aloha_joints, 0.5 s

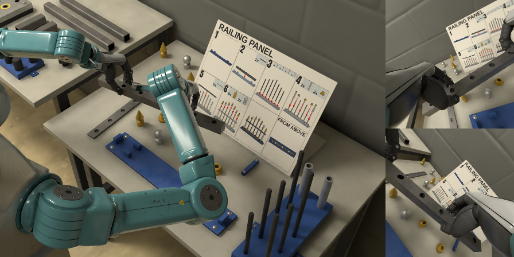R joints 70 36 -41 108 40 -99 44, 586 -209 184, 0 0 -100, 100 -1 0, 19, tips 15 29 124, 24 63 125, 6 64 125. L joints 97 21 -81 97 54 -76 82, 587 -4 186, -1 -26 -97, -100 0 0, 19, tips 16 -28 124, 22 -62 126, 5 -63 125. Torso joints 216. Base. Camera -221 -701 1117, 60 35 -73, 50 -87 0
[1.701, 0.369, -1.411, 1.697, 0.938, -1.324, 1.436, 0.20, 0.016, -0.028, 0.124, 0.022, -0.062, 0.126, 0.005, -0.063, 0.125, 1.217, 0.630, -0.716, 1.893, 0.705, -1.720, 0.776, 0.20, 0.015, 0.029, 0.124, 0.024, 0.063, 0.125, 0.006, 0.064, 0.125, 0.216, 0.000, 0.000, 0.000]

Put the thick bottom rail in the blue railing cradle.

[1.702, 0.375, -1.408, 1.704, 0.941, -1.323, 1.435, 0.05, 0.018, -0.055, 0.114, 0.020, -0.043, 0.118, 0.004, -0.055, 0.121, 1.226, 0.625, -0.717, 1.894, 0.707, -1.730, 0.777, 0.05, 0.018, 0.056, 0.114, 0.022, 0.049, 0.120, 0.006, 0.051, 0.119, 0.217, -0.014, 0.029, -0.195]
